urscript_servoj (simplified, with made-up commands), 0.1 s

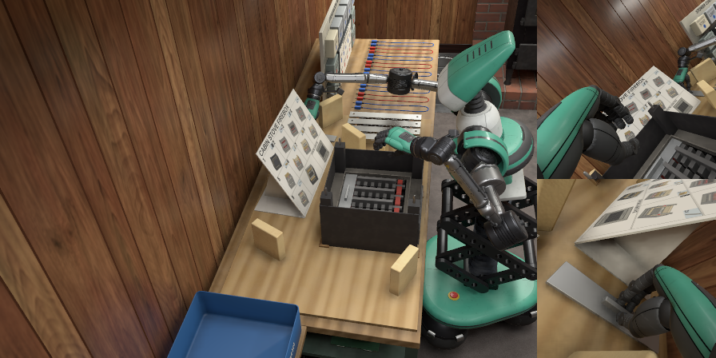R joints 106 17 -78 33 116 -75 -71, 715 -96 35, 13 6 -99, 12 99 8, 2, tips 14 38 124, 24 55 126, 5 55 125, -10 40 60, -21 39 54. L joints 130 110 -61 116 132 -71 -14, 363 362 316, 48 -33 -81, -67 46 -58, 22, tips 15 -28 124, 20 -66 125, 4 -66 125, -13 -66 122, -27 -68 109. Torso joints 148. Base. Camera 260 1755 1360, 26 -73 -63, -96 -25 -11
right: servoj([1.8432, 0.2896, -1.3630, 0.5822, 2.0318, -1.3161, -1.2397])
right: rq_move(248)
right: set_thumb([0.014, 0.038, 0.124])
right: set_index([0.024, 0.055, 0.126])
right: set_middle([0.005, 0.055, 0.125])
right: set_ring([-0.010, 0.040, 0.060])
right: set_little([-0.021, 0.039, 0.054])
left: servoj([2.2769, 1.9230, -1.0696, 2.0274, 2.2974, -1.2383, -0.2495])
left: rq_move(196)
left: set_thumb([0.015, -0.028, 0.124])
left: set_index([0.020, -0.066, 0.125])
left: set_middle([0.004, -0.066, 0.125])
left: set_ring([-0.013, -0.066, 0.122])
left: set_little([-0.027, -0.068, 0.109])
set_torso([0.148])
set_base([0.000, 0.000, 0.0000])

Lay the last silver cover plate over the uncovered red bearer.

right: servoj([1.8585, 0.3426, -1.3574, 0.6827, 2.0202, -1.3043, -1.1903])
right: rq_move(255)
right: set_thumb([0.018, 0.061, 0.115])
right: set_index([0.021, 0.041, 0.121])
right: set_middle([0.005, 0.045, 0.120])
right: set_ring([-0.010, 0.041, 0.058])
right: set_little([-0.021, 0.039, 0.053])
left: servoj([2.2788, 1.9261, -1.0687, 2.0294, 2.2993, -1.2396, -0.2496])
left: set_thumb([0.014, -0.028, 0.124])
left: set_index([0.020, -0.065, 0.125])
set_base([0.000, 0.000, -0.0005])
